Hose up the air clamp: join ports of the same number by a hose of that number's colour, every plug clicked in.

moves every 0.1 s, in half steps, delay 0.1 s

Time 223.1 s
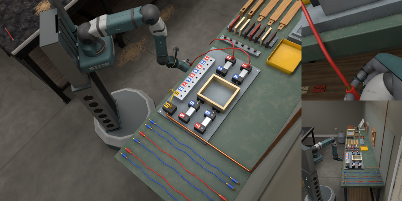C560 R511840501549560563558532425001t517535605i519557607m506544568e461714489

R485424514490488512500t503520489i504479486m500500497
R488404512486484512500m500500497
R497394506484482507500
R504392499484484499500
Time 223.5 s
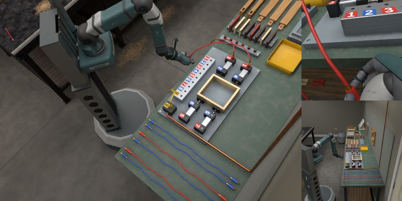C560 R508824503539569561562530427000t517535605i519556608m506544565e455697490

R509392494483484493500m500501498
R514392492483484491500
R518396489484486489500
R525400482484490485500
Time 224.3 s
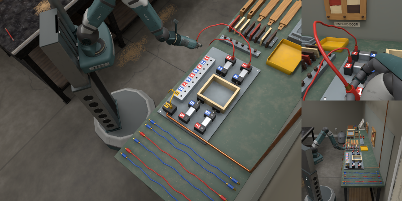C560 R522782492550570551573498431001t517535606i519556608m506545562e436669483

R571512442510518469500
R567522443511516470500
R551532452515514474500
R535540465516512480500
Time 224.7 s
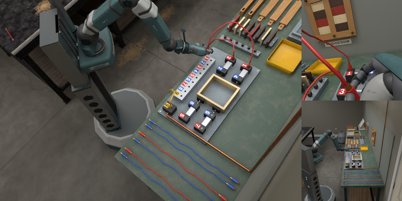C560 R536785482567556549564490424001t517535605i519556608m506545562e444678479

R516542480514508490500
R504540491513506496500i504479484
R501536496513506498500
R498532498511504498500
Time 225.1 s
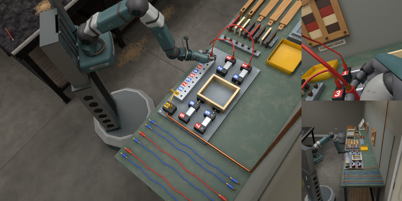C560 R539794478574545550558495419001t517535605i519556608m506545562e453692477

R500518498
hold
R498500500
hold
R500500502502500500500
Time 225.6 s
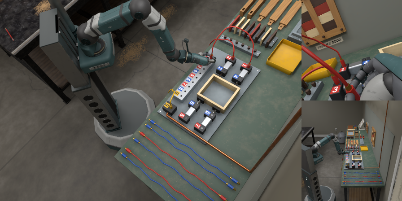C560 R539796478575543551558496418001t517535605i519556608m506545562e454694477

R499504504508502499500
R501508508513502498500
R501506506509502497500
R500504502
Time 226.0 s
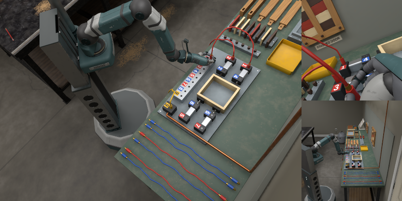C560 R539797479576539552557501418001t517535605i519556608m506545562e455696477

R500508500
R500510500
R500508500
hold
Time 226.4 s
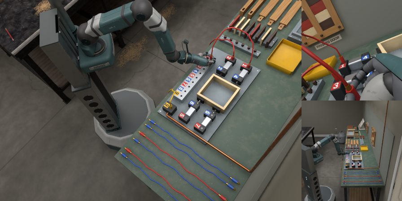C560 R539799479576539552557501418001t517535605i519556608m506545562e455697477

hold
hold
R498506498
R498510498
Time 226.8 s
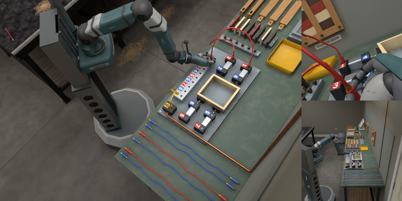C560 R539799479576539552556500417001t517535605i519556608m506545562e456698477

R498514498
R496518497
R496516497
hold
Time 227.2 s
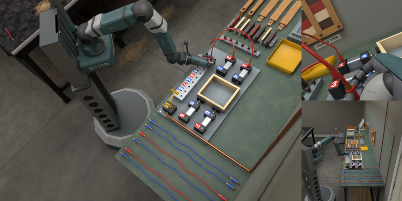C560 R539801479576539552556500417001t518535605i519556608m506545562e456699477

hold
hold
R500506500t502515493i503484489
R500500500t501505498i501494497
R498490500t500499500i500501500
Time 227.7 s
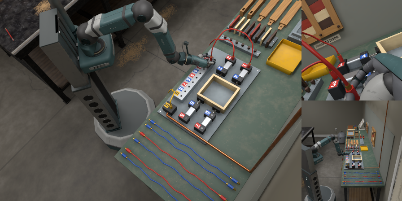C560 R539801479576539552556500417001t518534606i519556608m506545562e456699477

R498482500t500496501i500503500
R498476500500500498500t501495500i500504499
R498480500t500493501i499507498m500499505
R498490500t500497500i499505499m500499506
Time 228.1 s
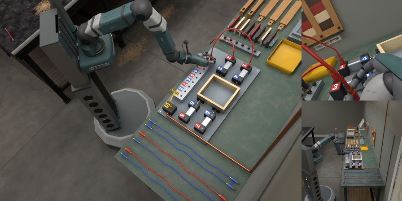C560 R539797479576539552556500417006t518531606i519560608m506545562e455696477

Rt500501500i499503500m500501507
R500500500m500500506
Rt500502500m500500505
Rt499505500i500495500m500499505
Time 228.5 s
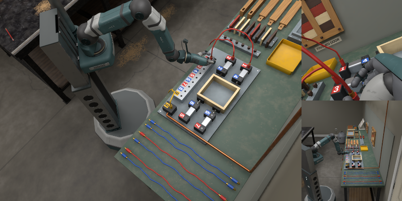C560 R539796479576539552556500417010t518530606i518565608m506544571e454695477

R502500500
R502500502t500504500i500495500
Ri500495500
Ri501495500
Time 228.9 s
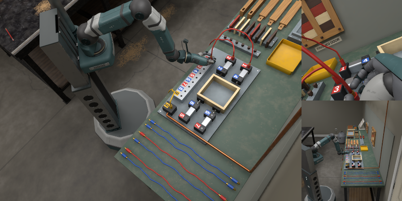C560 R539796479576539552556500417004t517534607i518560608m506543574e454695477

Rt500501500i501495500
Rt500502500i501495500
Rt500501499i500497499
Rt501508495i501492495m500500497
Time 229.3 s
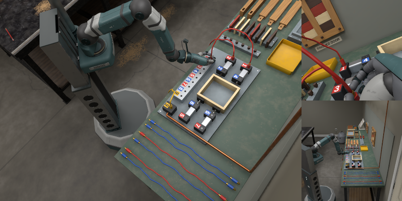C560 R539796479576539552556500417000t518535607i519555609m506544575e454695477

R502504500t502515491i503485490
R502510500t502517490i504484489m500500497
R500516502m500500497
R499524504m500500497
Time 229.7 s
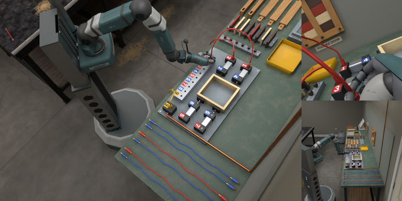C560 R539797479576538552556500417000t518536605i519554607m506544572e455696477

R499532504i503485491m500500497
R497536504m500500497
hold
Rm500500497
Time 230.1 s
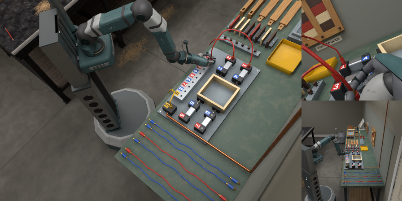C560 R540799479577538552557499418000t519537604i519554606m506544568e456698477

hold
R497526504502500502500t501515493m500500497
R497524504i502486492
R500514500t499507499i500494498m500500501
R498502498500500500500t496489507i497513505m500500506
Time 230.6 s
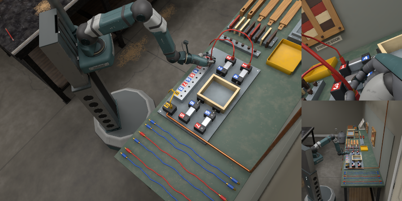C560 R540799479576538552557500418000t519537604i519554607m506544564e456698477

R486494487500502498500t497479508i496526507m500498508
R471484479500504500500t496475507i496529505m500500504
R456462476495504505500t498483502i498520502m500501505
R447442476492502511500t499491500i500507500m500501503
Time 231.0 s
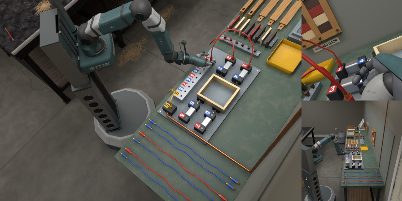C560 R535796476577539550555499416030t516516612i515579613m506543571e454695476

R445426480489500516500t500497500
R444418482484498522500i500499500
R441418477484498524500
R438424469483498525500
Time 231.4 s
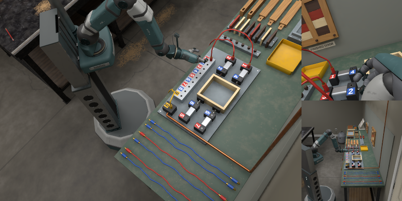C560 R521778470570556545555498417037t515511613i515583613m506543574e436669474

R436438458481498527500
R434452446481500527500
R434468436481502525500
R435480430481502525500
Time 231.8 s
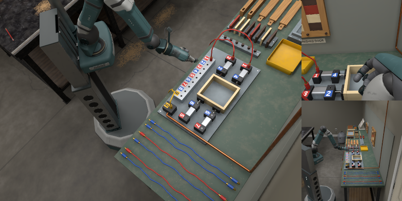C560 R506768459557574536556498417037t515511613i515582613m506543574e416655473

R438490424483502525500
R439498420485504526500
R440502416487504526500
R440502416487504526500
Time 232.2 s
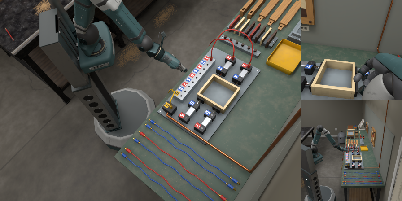C560 R494767444545585527554498416037t515511613i515582613m506543574e408652472

R440500416490502525500
R438500416492502525500
R438502414494502525500
R438502414495502526500
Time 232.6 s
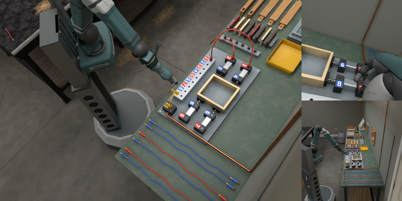C560 R480768427528594520553503415037t515511613i515582613m506543574e402650469

R438504414496502524500
R436508414498500524500
R435518417500498524500
R439532422500496522500
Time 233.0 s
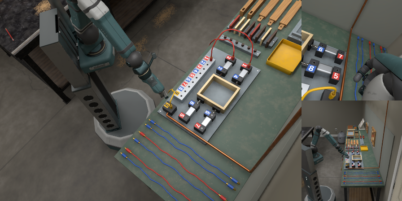C560 R464770407508598519551512415037t515511613i515582613m506543574e400651462

R442552435500494520500
R448570448501492518500
R457586466502492514500
R467594480500492510500
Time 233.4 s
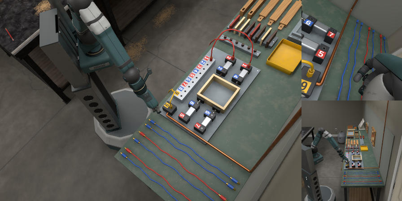C560 R454782397495598520553519417037t515511613i515582613m506543574e403655453

R473590489499490508500
R477580492499490508500
R483562495499494506500
R488542498499496504500
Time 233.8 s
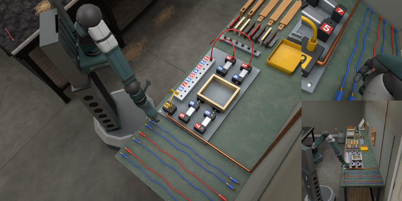C560 R448802395487597519557523421037t515511613i515582613m506543574e411667438

R494520499
R498506500
hold
hold
hold
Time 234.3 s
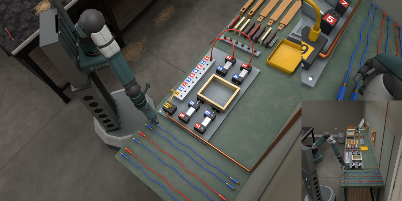C560 R448805394486597519558523422037t515511613i515582613m506543574e412668437

hold
hold
R500500502
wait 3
R514508488500498500500
R531516475
R545524463500498500500
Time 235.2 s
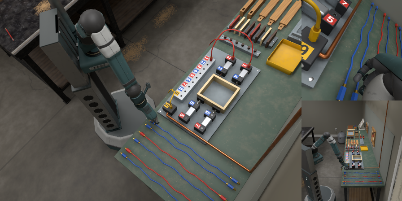C560 R449806394486597519558523422037t515511613i515582613m506543574e413669436

R550530460498498500500
R545530465498498498500
R533526475498498500500
R519524485
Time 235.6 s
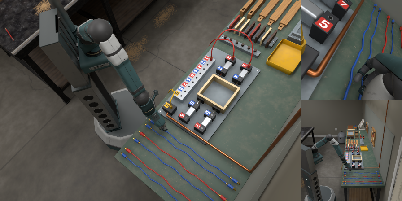C560 R459812386486597518560523423037t515511613i515582613m506543574e418678431

R505520497
R485512514
R467504529498502500500
R452502542500504500500
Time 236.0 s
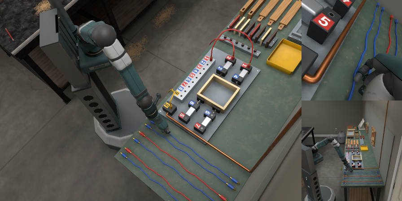C560 R459816386486597517560522423038t515511613i515584613m506543574e419680429

R445502547i500498501
R443502549502504500500
R443502549502504500500
R441502548502504502500i500497501
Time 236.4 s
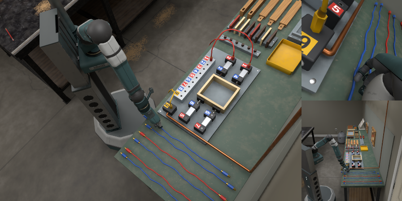C560 R449816394487598517558522422038t515511613i515584613m506543574e417676431

R443504547502504502500i500497500
R452504540502504500500i500497500
R464504530502504502500
R479502517i501497500
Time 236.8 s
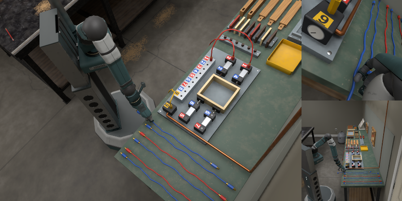C560 R438816403488598517556521420037t515511613i515583613m506543574e413673432

hold
hold
R498502502i500498500
hold
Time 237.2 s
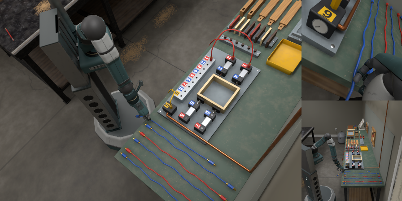C560 R436816405488598518555522420037t515511613i516582613m506543574e413672432

hold
Ri500499500
hold
hold
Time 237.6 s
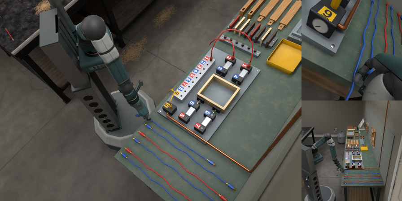C560 R436816405487598518555522420036t515511613i515581613m506543574e412672432

Ri500500501
hold
hold
Ri499500500
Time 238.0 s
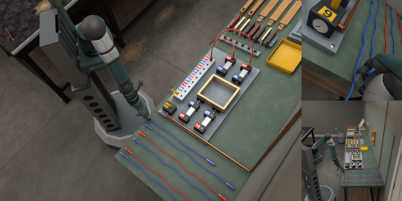C560 R436816405487598518555522420037t515511613i515581613m506543574e412672432

hold
Ri499501500
Rt500502498i500499497
R496490501502502500500t502512494i502489495
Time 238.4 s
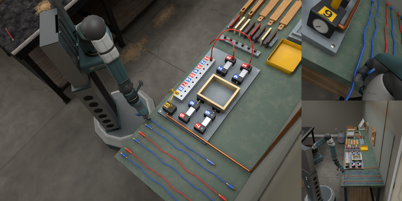C560 R436816405487598518555522420037t515511613i515581613m506543574e413672432

R493472505502506498500
R489476504507514497500t502510496i502490497
R483494503511522498500t500503498i501494498
R482510501513528498500i500497499
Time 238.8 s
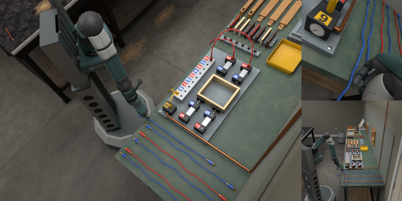C560 R434812407489597521551524417020t517522607i517571608m506543574e410669435

R480516500513532496500i500498500
R480516500513532496500t500502500
R479516502513530498500i500497499
R477518502513532498500t500501500i500499500
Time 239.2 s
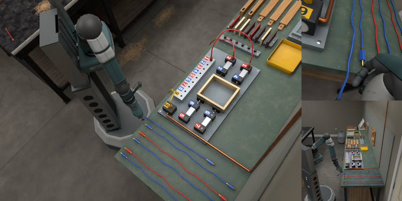C560 R430815407499594533529532410017t516524606i517568608m506543574e408671431

R478518500513532498500t501504499i501496499
R477518502511532498500t501502500i500501501
R477516502511532498500
R477516502511532498500
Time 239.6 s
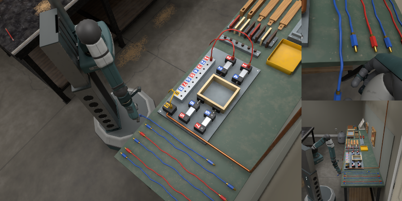C560 R426819408508591540510539408013t517527606i518565607m506543574e407673428

R477518502510532500500
R479516502510528500500
R481514503510526500500
R486512502508522499500
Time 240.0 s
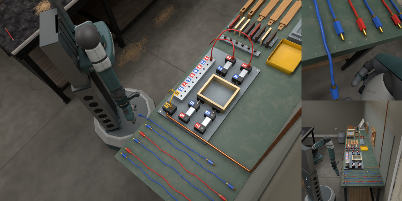C560 R422823409520587544487547413014t517527606i517567608m506543574e405677424

R490508500504516499500
R494504501502508500500
R496502501
hold
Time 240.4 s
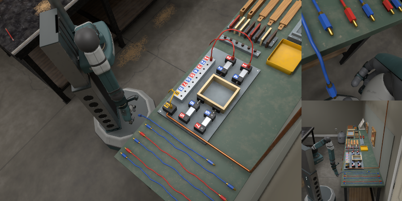C560 R420824409525586545478550416014t517527606i517567608m506543574e405678423

R500500500500500500500
R500500500
R504512501496500497500
R512530502491498494500
R521538506489494494500
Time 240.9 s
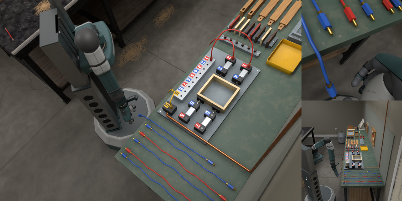C560 R421826409526587543479548415014t518527606i517567608m506543574e406681421

R527538507491492496500
R528530505494492497500
R526520505498492500500
R518510503500494500500
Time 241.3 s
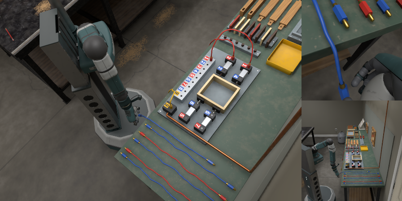C560 R426833410526588540484544412014t518527606i517567608m506543574e411687419

R508504503
hold
hold
Rt500504500i500495500
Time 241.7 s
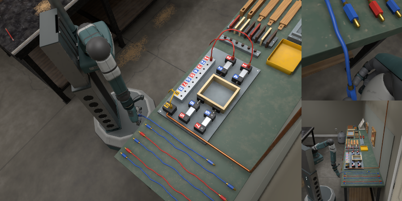C560 R428834411525588540487544411014t518527606i517567608m506543574e413688419

hold
Rt500504500i501495500
Rt500503500i501494500
Ri501494500
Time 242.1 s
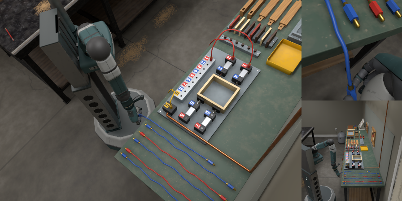C560 R428834411525588540487544411007t518531606i518561608m506543574e413688419

Rt500502500i500494500
Rt500498500i500499499
Rt500501498i500498497m500500499
Rt501504497i501496496m500500497
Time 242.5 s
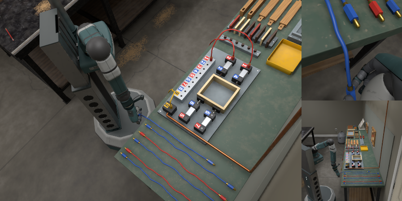C560 R428834411525588540487544411006t517531606i518558608m507543574e413688419

hold
Rt501505498i501495498m500500497
Rt500504499i501494498m500500497
Rm500500497
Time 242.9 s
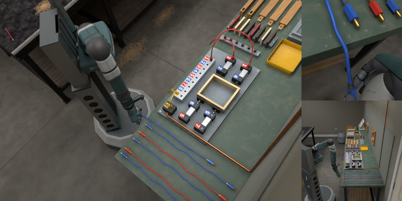C560 R428834411525588540487544411003t518533606i518558608m507543570e413688419

Rm500500497
Rm500500497
Rt501507496i502491495m500500497
Rt501514492i503485490
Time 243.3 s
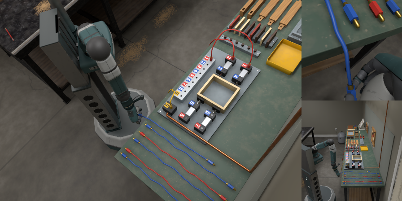C560 R428834411525588540487544411003t518533606i518558608m507544567e413688419

R502494498t502520488i504480486m500501498
R507472493498498500500i504479485m500501498
R512448490498496500500t503521488i504478485
R516422489496494499500m500501498
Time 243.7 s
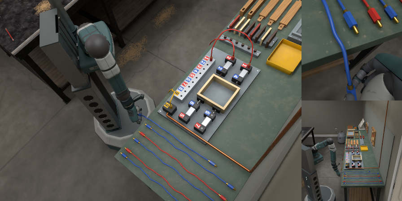C560 R429830410525588540488544411003t518534606i519558608m507544564e413685421

R521406483496492499500t503521487
R524400482496492499500
R524398480496492499500
R524396480494490499500
